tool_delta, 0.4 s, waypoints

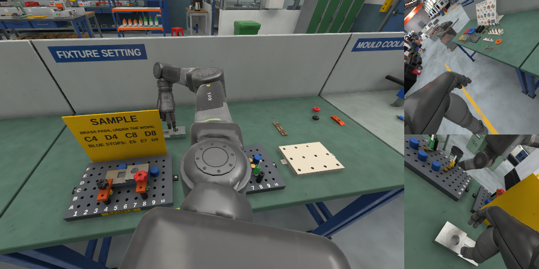R -134 465 599, 0 100 0, 12 0 -99, 51, tips 15 14 125, 24 80 126, 6 81 125, -10 40 66, -22 40 60. L -453 128 -174, 0 100 0, 99 0 -17, 96, tips 15 12 123, 21 -106 124, 4 -106 125, -13 -107 122, -28 -104 102. Base. Head -80 42. Camera 558, 1 67 74, 100 -1 0

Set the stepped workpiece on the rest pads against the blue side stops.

R501498542500500500524t500487500i500511500m500511500l500500500 L500500500500500500500 B500500500 E501500
